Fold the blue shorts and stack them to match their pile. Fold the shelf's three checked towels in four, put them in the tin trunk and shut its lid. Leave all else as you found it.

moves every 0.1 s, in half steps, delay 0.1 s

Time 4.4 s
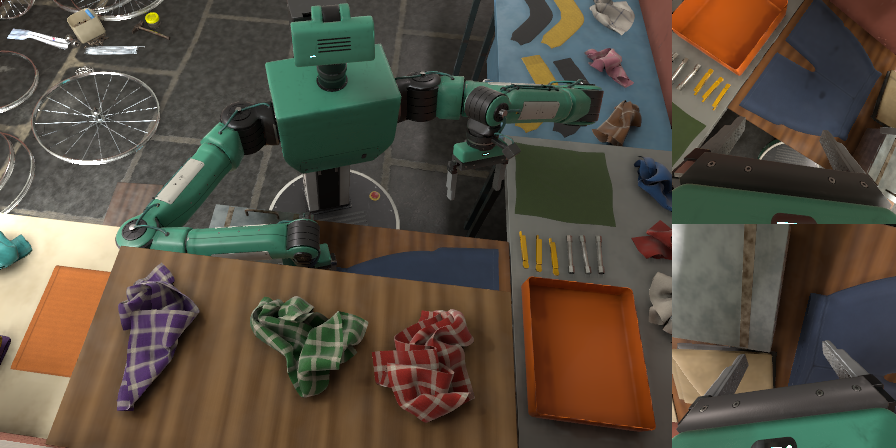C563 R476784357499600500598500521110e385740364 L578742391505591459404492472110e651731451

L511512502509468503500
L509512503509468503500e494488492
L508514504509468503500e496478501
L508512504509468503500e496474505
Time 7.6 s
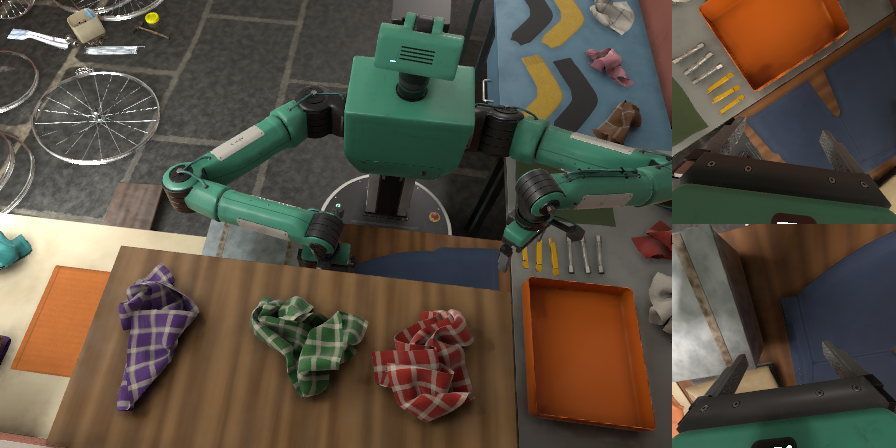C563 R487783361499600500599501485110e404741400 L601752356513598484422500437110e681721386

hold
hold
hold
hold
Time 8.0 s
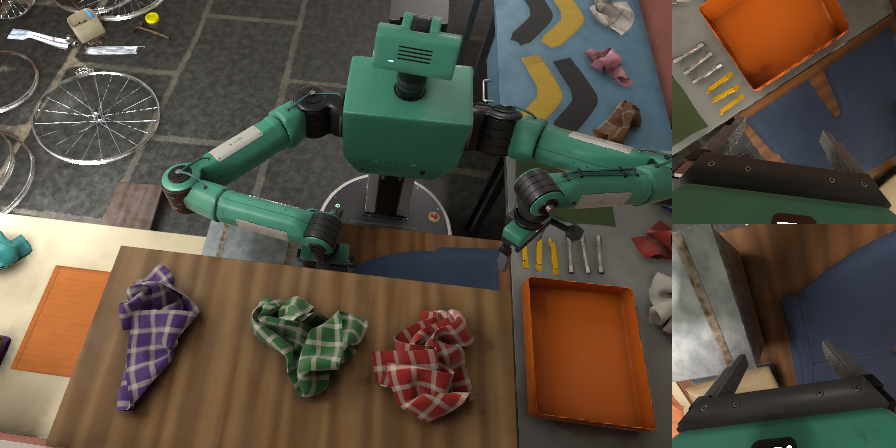C563 R487784361500600500599501485110e404740400 L601752356513598484422500437110e681722386

hold
R503508498496500501497 L498512494497506499497
R506520491491500501489 L496528483496516498491
R511532485485500503500 L495548472493524497500
R514540481481500501493 L492560464492530498495
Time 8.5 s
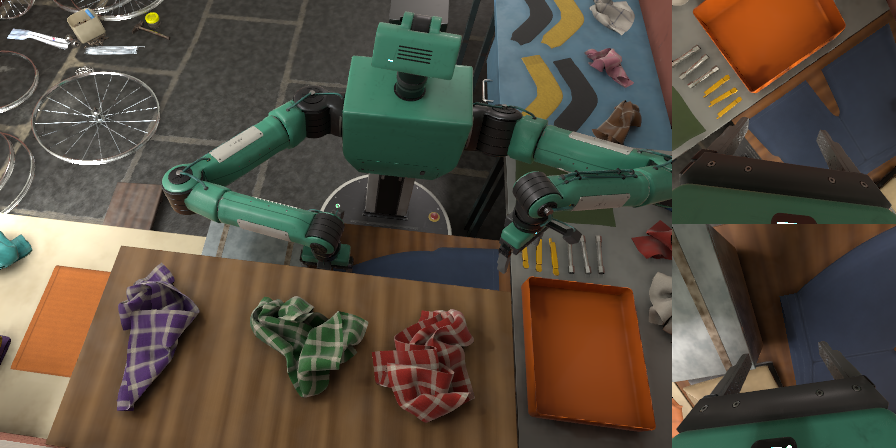C563 R488786360499600497599500485099e405741399 L601755354513597482419500441101e681723386

R515544480479500502500 L491564462491532497500
R511544478479502502493 L491562462491534497494
R507536468482502502500 L491564462491534497500
R503524459487500502494 L493564461491532497494e504524499
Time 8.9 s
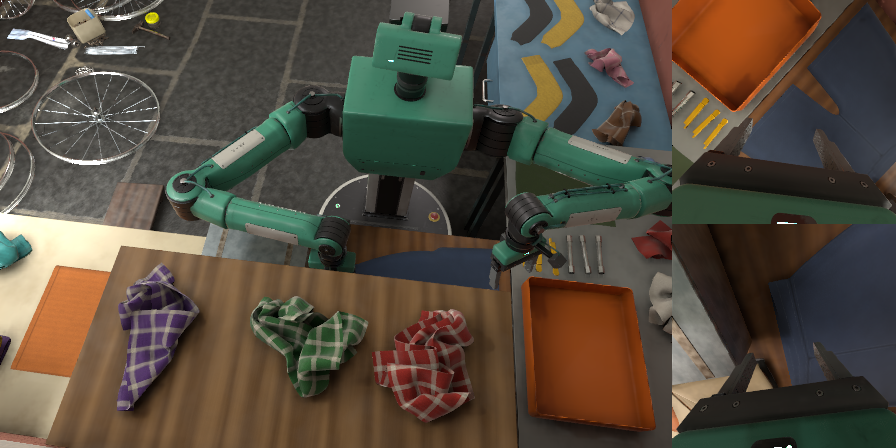C563 R491795355497599483599500485085e406746397 L599769345510596473407499462090e682730384

R499516452489500502500 L492566460491534497500
R497514449491500501493 L490564461491534497495
R496512447491500501500 L491560458491530497500
R496512447491500501493 L490554449492526498493
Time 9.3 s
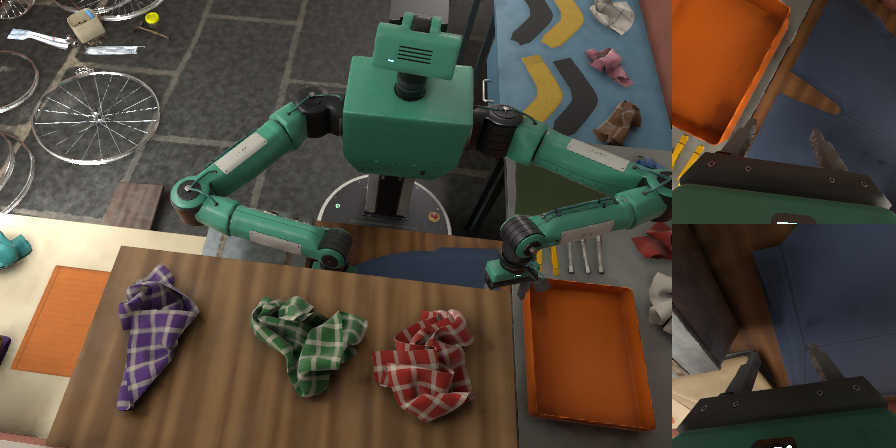C563 R491800345496597476599500484072e408748395 L597783337504594466401499486079e683736384

R496512447491500501500 L487540434490520500500
R496512447491500501493 L486528422488514501494
R496510447491500501500 L485522414488510501500e478504471
R497510449491500501493 L486522412488510501493
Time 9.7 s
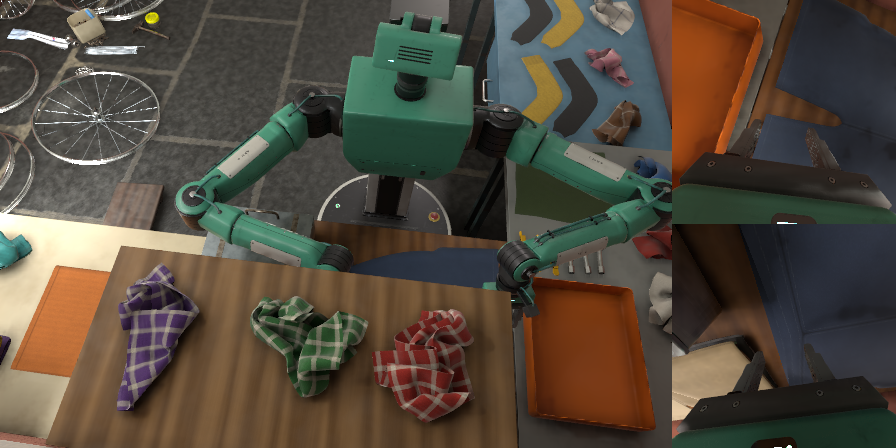C563 R490803333495595470599500484058e411750392 L595793323499591459400500502066e681741381

R497510449490500500500e515506487 L485518411488510501500
R496512447493500500500e515504487 L485520411489510502493
R494510448493500500500e517506486 L484520412489508502500
R494508448e515508487 L485522414488508501500
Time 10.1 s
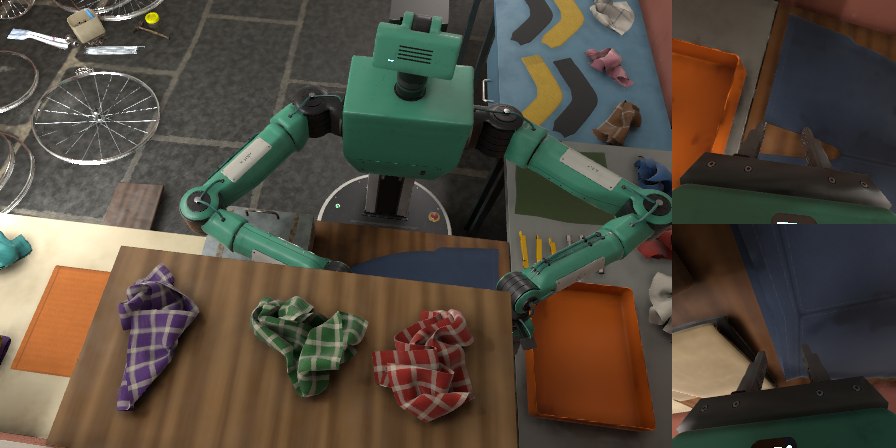C563 R489805322494593465599500484051e414751390 L592798303495588453401500510052e675742374

R492506450496500501500e517508486 L485520414490506500500
R494504448e519506485 L485514411491504501500
R494506448497500499500e520506484 L486514412
R491506448497500499500 L485512411497500502497
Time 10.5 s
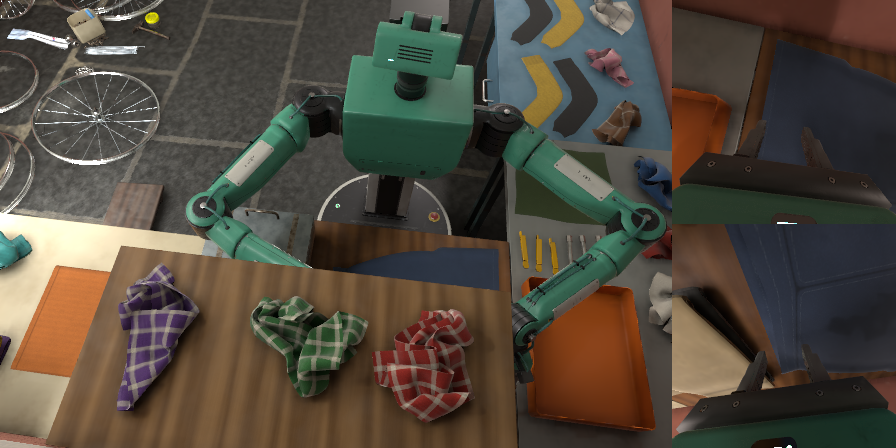C563 R488807310494592462599500484051e417752387 L588803284492585448401500515052e667744367

R492504450496500501500 L484510412497500502497
R492504450 L485510414496500501500
R494506448 L486512412496498501500
R494506448497500499500 L485512414497498502500e430516461
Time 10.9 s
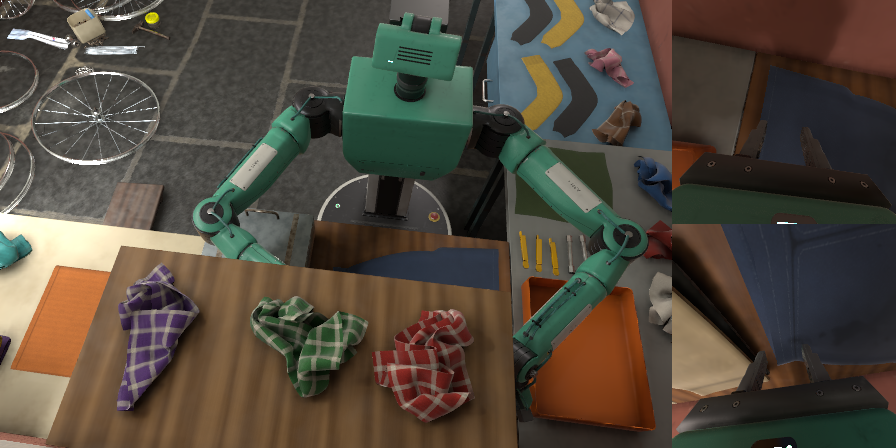C563 R486809298494592460599500484051e422753383 L585807265491584446401500516049e656748359

R493504454496500501500 L486510422497498502500e429510464
R493502461 L487506431496498501500
R495502472 L491504451
R499502481 L494502466
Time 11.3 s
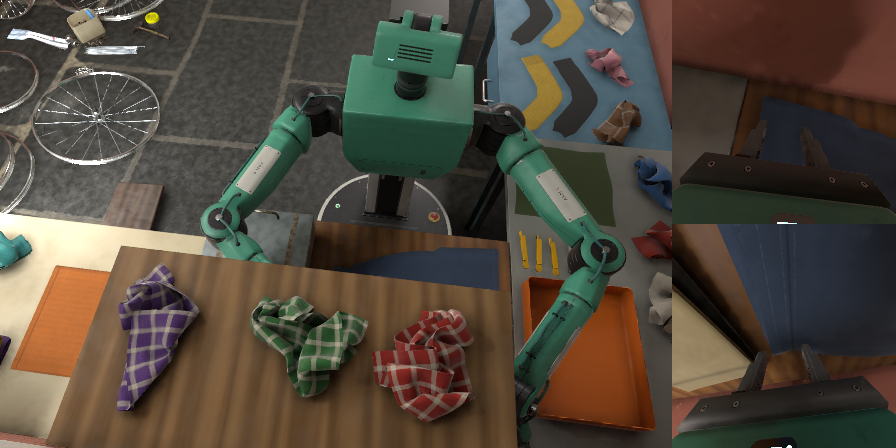C563 R485810288493591459599500484051e427753380 L582810248492583444401500516049e643751352

R499498491 L496498483498500501500
hold
hold
hold
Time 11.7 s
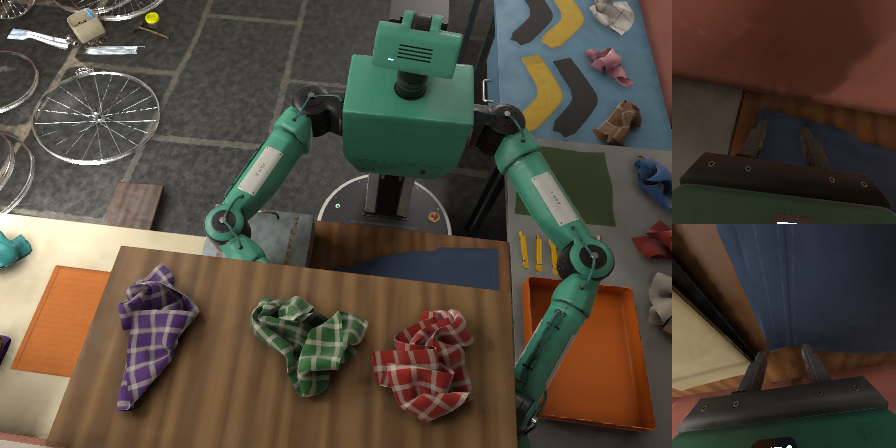C563 R484811285493591459599500484051e428754379 L581811243491582444401500516049e638752351

hold
R499496503 L500496500
hold
hold
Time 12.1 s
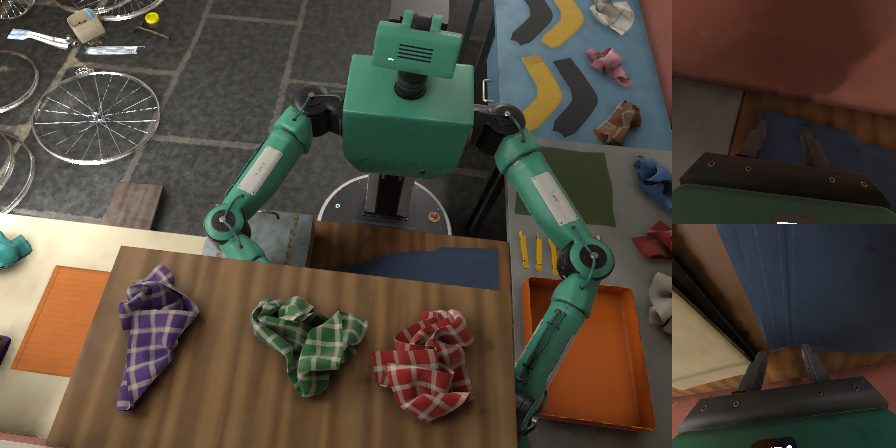C563 R484811285493591459599500484051e428754379 L582811243491582444401500516049e638752351

L499496503
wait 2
R502504499494500502500 L502504499
R503510493488500501500 L503510493503500501500
R502514492487500502500 L500514490
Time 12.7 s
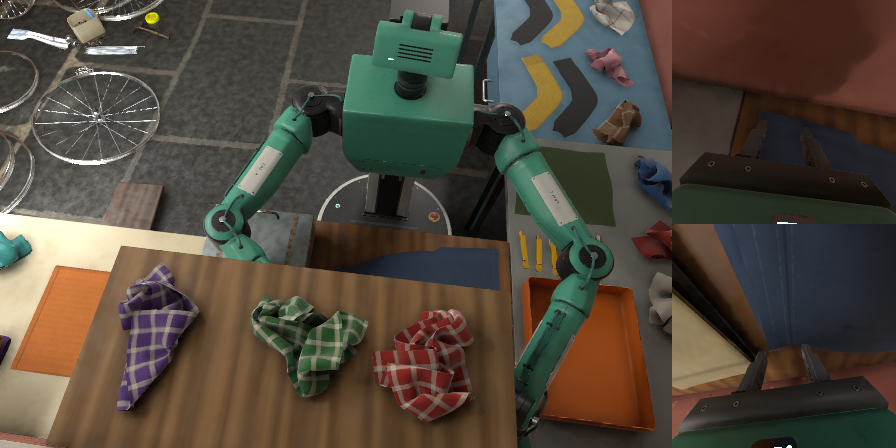C563 R485812285493590456599500484051e428754379 L582812242491582444401500516049e638752350

R499514491487500502500 L500512490502500499500
R502514492487500502500 L502510492502500499500
R503512493489500502500 L502510492503500501500
R502504496493500500500
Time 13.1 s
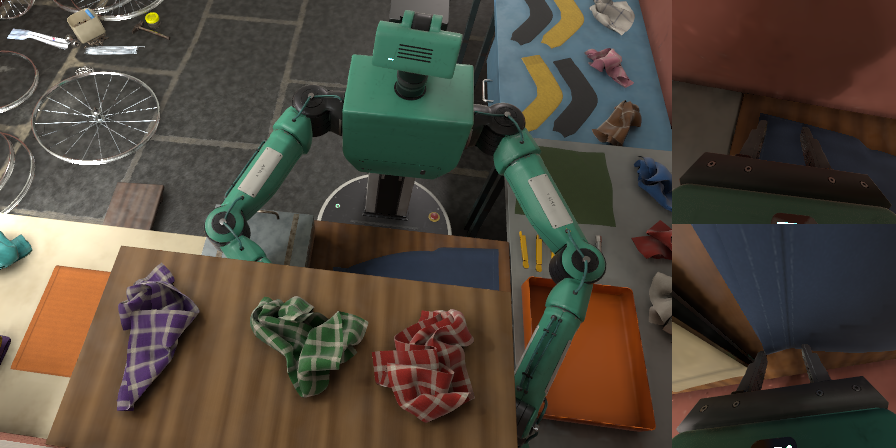C563 R485815282492585448599500484051e428756379 L582815239491583446401500516049e634754349

hold
hold
R499498503
L501500502
R498502501 L501502502
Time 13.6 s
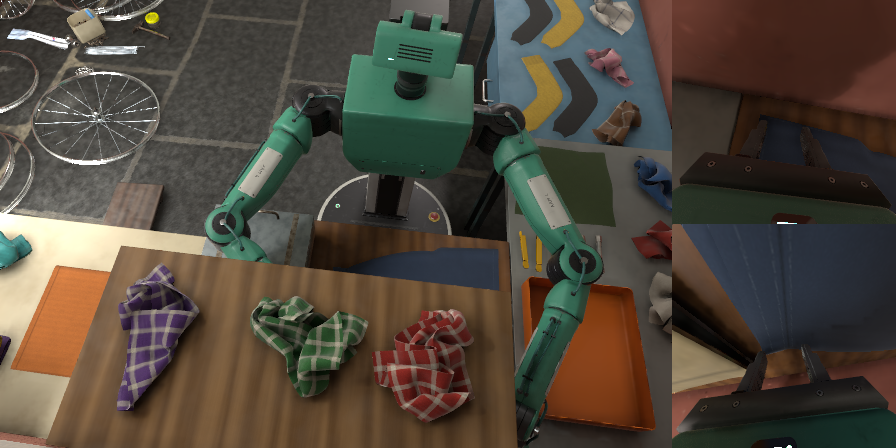C563 R485815282492584446599500484051e428757380 L582815239491584446401500516049e633755349

R498504501 L499504503
R499506503 L499506503
R501506502 L499506503
R501506502 L499506503
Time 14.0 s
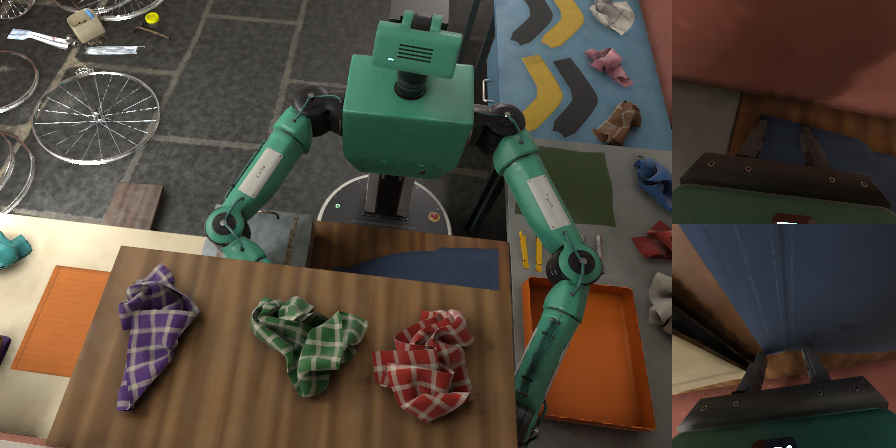C563 R485817282492584446599500484051e428758380 L582817239491584446401500516049e633756349

R499506503 L499506503
R499506503500500500497 L499506503
R499506503500500500509 L499506503
R499506503 L499508503
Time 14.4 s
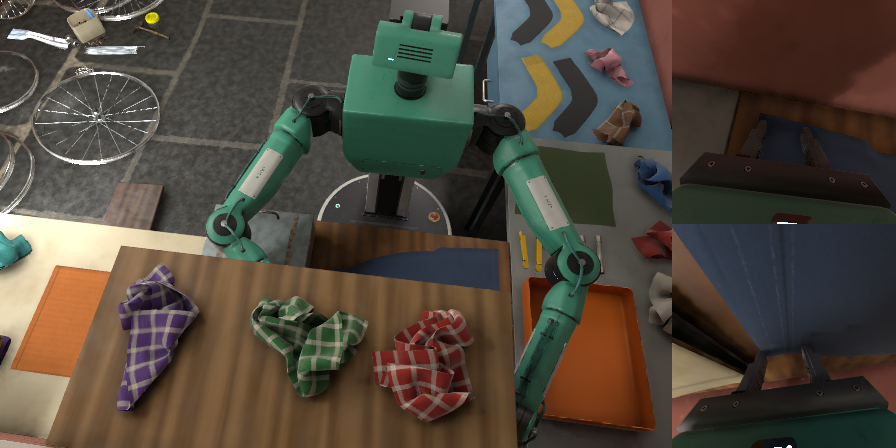C563 R485818282492584446599500484048e428758380 L582819239491584446401500516049e632757349

L499510503
R499508503 L499510503502500499500
hold
hold
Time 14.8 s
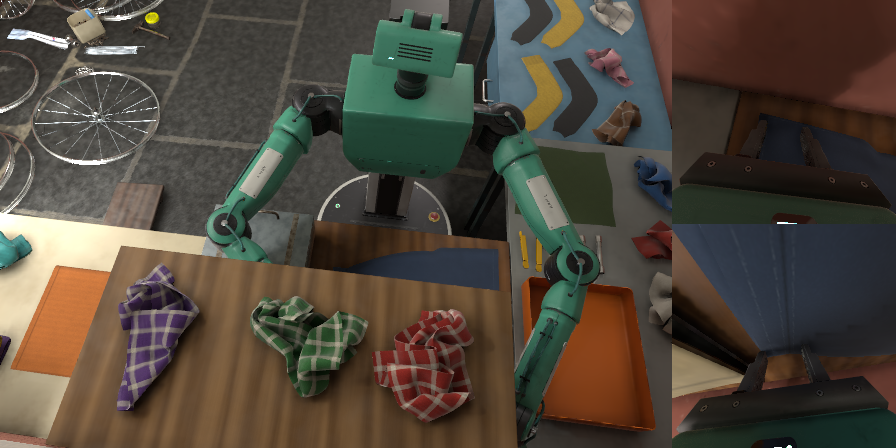C563 R485818282492584446599500484050e428758380 L582819239491583446401500516049e632757349

R500508500501500502494 L499510503503500501495
hold
R499508503502500499500
R499506503501500497497 L499510503500500500497
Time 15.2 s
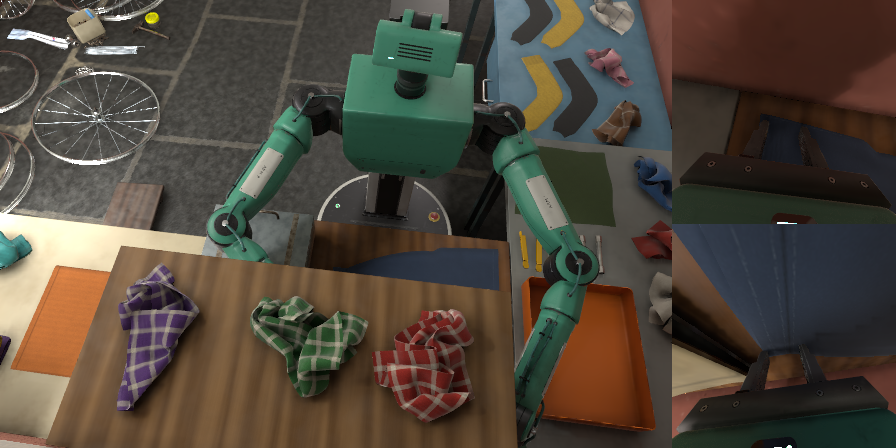C563 R485818282491583446599501484044e428758379 L582819239492584446401500516044e632757349

R499508503502500499490
R501508502
R501508502502500499503 L501508502503500501496
hold
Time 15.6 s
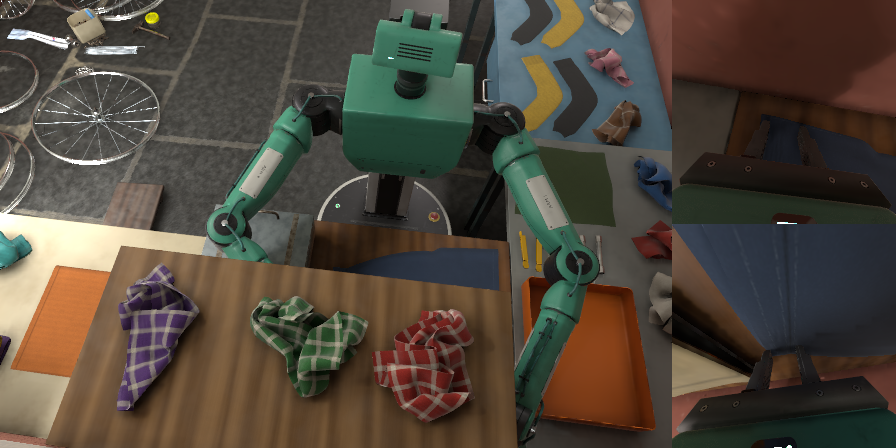C563 R485818282491583446599500484034e428758379 L582819239492583445401500516042e632757349

L501510502
hold
R501508502502500499494 L501510502500500500493
hold
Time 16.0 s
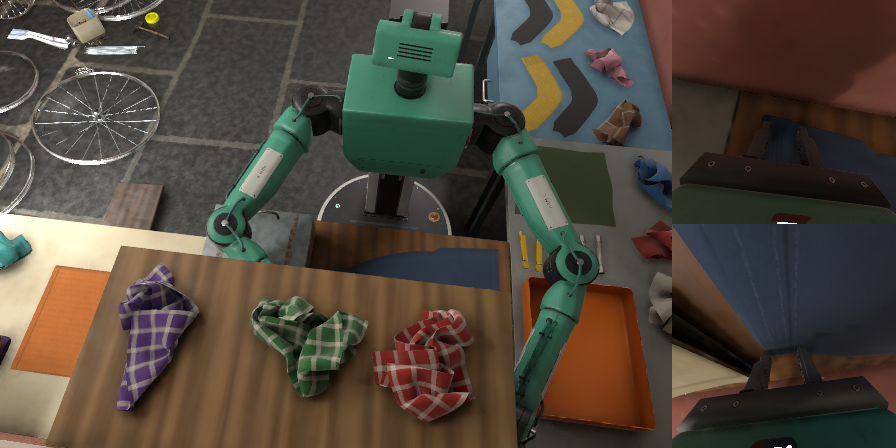C563 R485818282491583446599500484037e428758380 L582819239491584446401500516038e632757349

hold
R501508502500500500497
hold
hold
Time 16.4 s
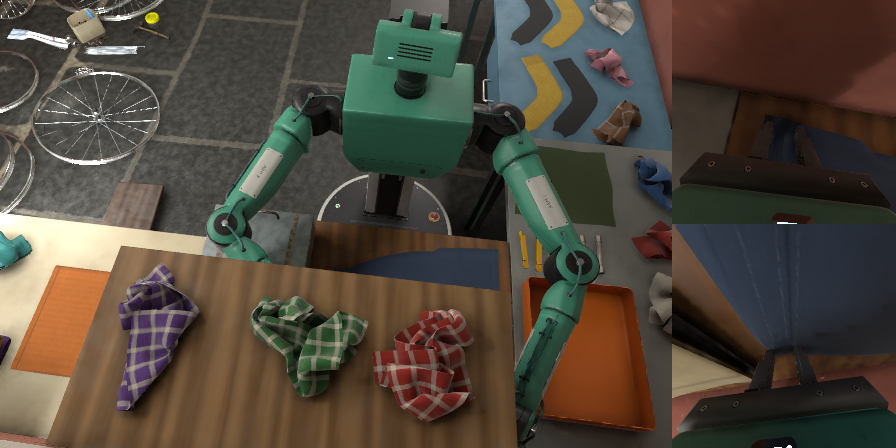C563 R485818282491583445599500484029e428759379 L582819239491583445401500516031e632757349

R501508502502500499496 L501508502503498501494
hold
L501510502
L501510502500500500497
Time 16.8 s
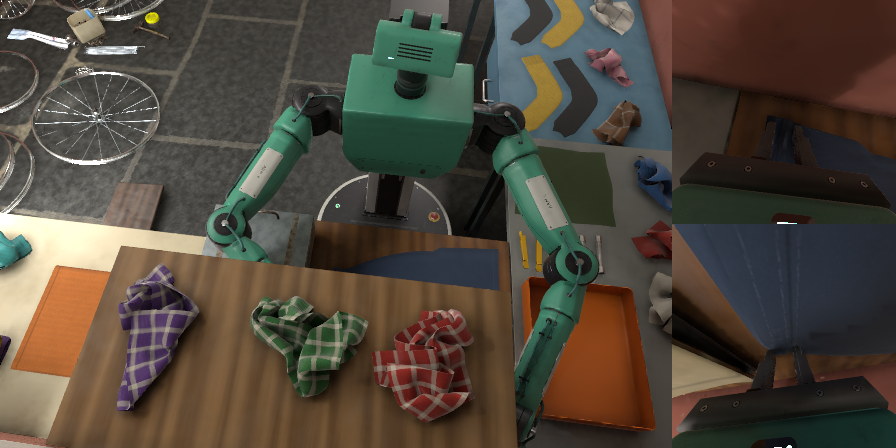C563 R485818282491583445599500484026e428759380 L582819239492584446401500515026e632757349

R501508502502500499493 L501510502500500500493
hold
hold
hold
R499508503503500501493 L502510503502500499494
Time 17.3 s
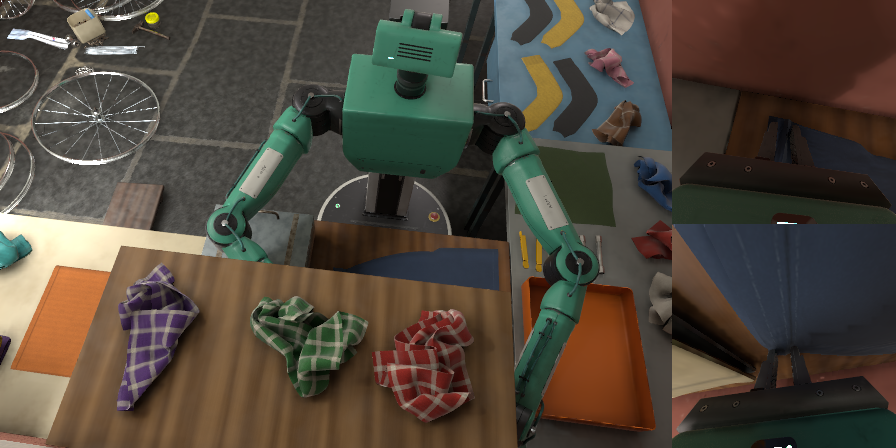C563 R485818282491583445599500484019e428759379 L582819239492583445401500515019e632757349

hold
L501510502502500499497
hold
R498508501500500500495 L502508503503500501496
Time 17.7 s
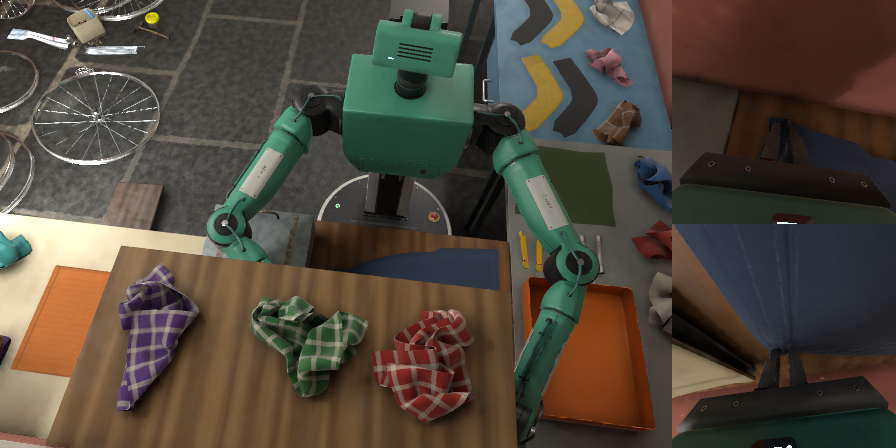C563 R485818282491584446599500484013e428758379 L582819239492583446401500515012e632757349

hold
L503510501
R498510501 L503510501
R498508501503500501495
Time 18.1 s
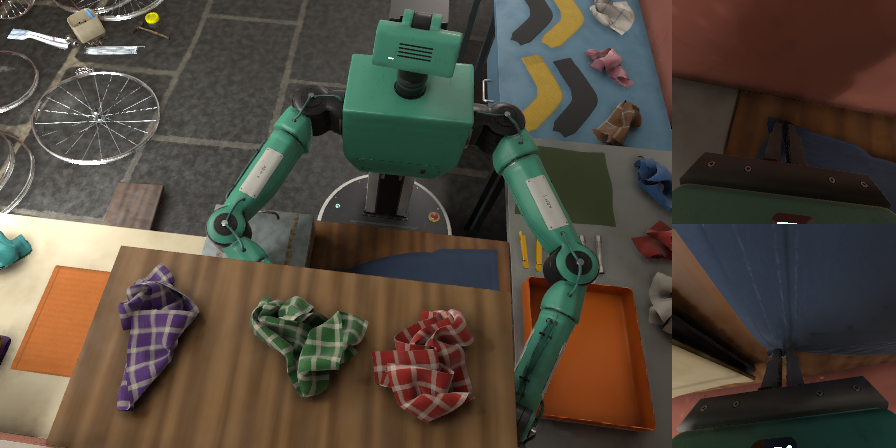C563 R485818282492583445599500484007e428759380 L582819239491584446401499515007e632757349

hold
R497510502
hold
R497508502
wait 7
L503508501
hold
L503510501
hold
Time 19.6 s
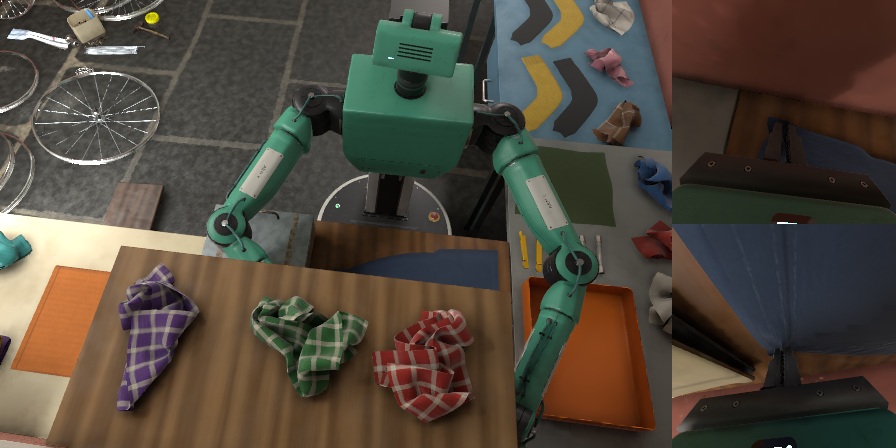C563 R485818282492584446599500485003e428759379 L582819239491584446401499515007e632757349

hold
hold
R497510502
hold
R497508502
hold
hold
hold
hold
L503508501
hold
L503510501
hold
hold
hold
R497510502
hold
R497508502
hold
hold
hold
hold
L503508501
hold
R497510502 L503510501
hold
R497508502
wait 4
L503508501
hold
L503510501
hold
hold
hold
R497510502
hold
hold
hold
R497508502 L504506502499500498500
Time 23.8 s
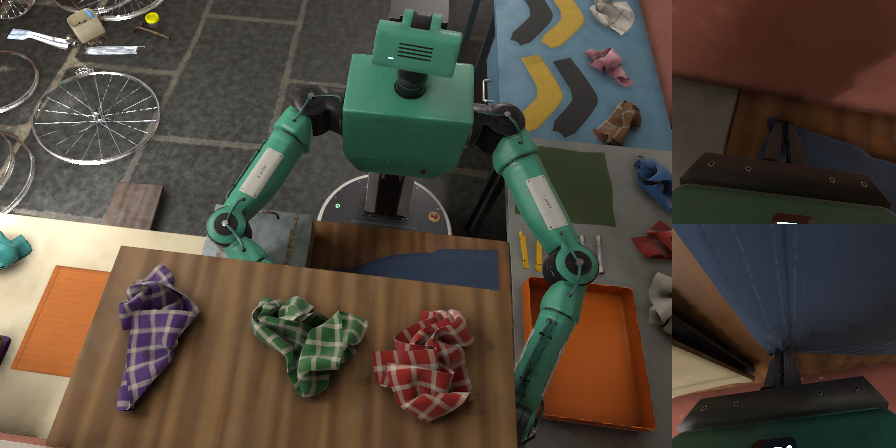C563 R485818282492584446599500485003e428759379 L582819239491584446401499515007e632757349

R498502504500500500500 L503496508
R498494508498500501500 L505482514497500499495
R497482514497500502500 L506462523494500499500
R497470517494502502500 L507444532493500500500
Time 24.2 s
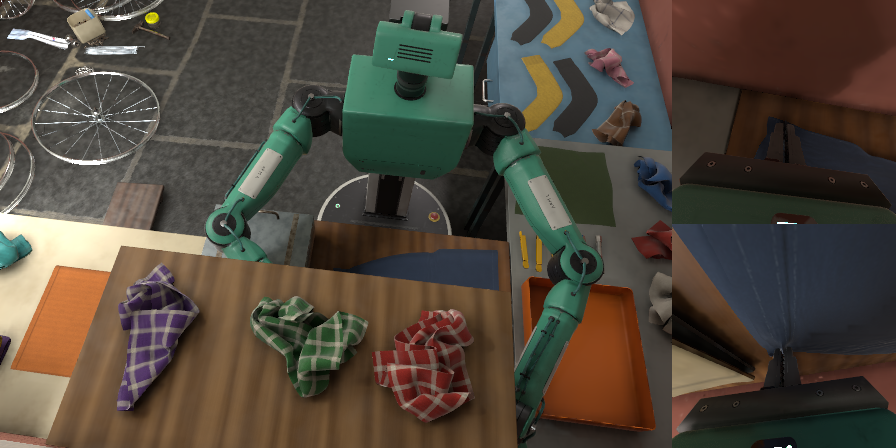C563 R486817282492583445599500485002e428758380 L582817241491583445401500516004e634757350

R499464520494502502500 L507440539491500501500
R501466523492500503500 L508444543491500501500
R501470526491500501500 L509448545493500500500e545474520
R500472524491500501500 L509448545493500500500e543472521
